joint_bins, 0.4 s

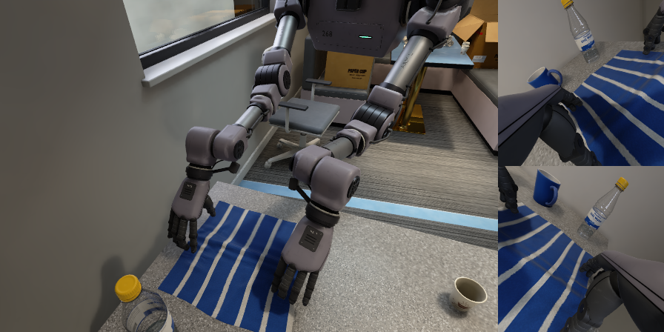R joints 51 -18 35 -10 -51 -2, 712 -52 33, -3 -1 -100, 96 28 -3, 96, tips 15 -10 124, 26 104 125, 5 104 125, -16 104 122, -39 100 104. L joints 34 -8 67 -7 -66 9, 666 190 34, -3 -9 -100, -100 -8 3, 96, tips 15 10 124, 26 -104 125, 5 -104 126, -16 -104 122, -39 -100 105. Torso joints 553. Base. Camera 956 347 561, -59 -54 -60, -64 77 -6

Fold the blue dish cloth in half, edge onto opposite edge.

124 128 134 128 125 127 254 128 128 128 128 128 128 128 128 128 128 128 128 128 128 128 126 127 131 128 127 128 255 128 128 128 128 128 128 128 128 128 128 128 128 128 128 128 128 143 133 128
